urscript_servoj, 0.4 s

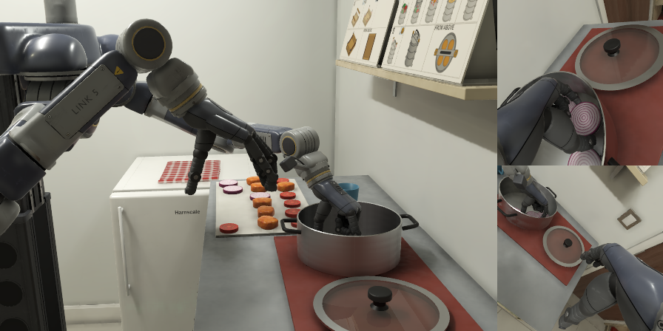R joints 94 76 -53 124 88 -92 14, 358 -333 271, 0 0 -100, 99 17 0, 96, tips 15 -12 123, 21 106 124, 4 106 125, -13 107 122, -28 104 102. L joints 7 63 -73 63 56 -54 21, 578 -93 56, -10 -14 -98, -82 58 0, 39, tips 15 -10 124, 15 -83 125, 6 -44 67, -10 -41 60, -21 -40 55. Torso joints 654. Base. Camera 358 -1072 490, 4 97 -25, 100 -5 -2
servoj([1.6388, 1.3348, -0.9310, 2.1578, 1.5379, -1.6060, 0.2524]) # right
rq_move(0) # right
set_thumb([0.015, -0.012, 0.123]) # right
set_index([0.021, 0.106, 0.124]) # right
set_middle([0.004, 0.106, 0.125]) # right
set_ring([-0.013, 0.107, 0.122]) # right
set_little([-0.028, 0.104, 0.102]) # right
servoj([0.1193, 1.0987, -1.2680, 1.1041, 0.9715, -0.9388, 0.3620]) # left
rq_move(152) # left
set_thumb([0.015, -0.010, 0.124]) # left
set_index([0.015, -0.083, 0.125]) # left
set_middle([0.006, -0.044, 0.067]) # left
set_ring([-0.010, -0.041, 0.060]) # left
set_little([-0.021, -0.040, 0.055]) # left
set_torso([0.654])
set_base([0.000, 0.000, 0.0000])

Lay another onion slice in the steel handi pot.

servoj([0.1057, 1.0506, -1.2773, 1.0655, 0.9435, -0.8824, 0.3474]) # left
rq_move(161) # left
set_thumb([0.015, -0.011, 0.124]) # left
set_index([0.015, -0.081, 0.126]) # left
set_ring([-0.011, -0.042, 0.060]) # left
set_base([0.000, 0.000, -0.0001])
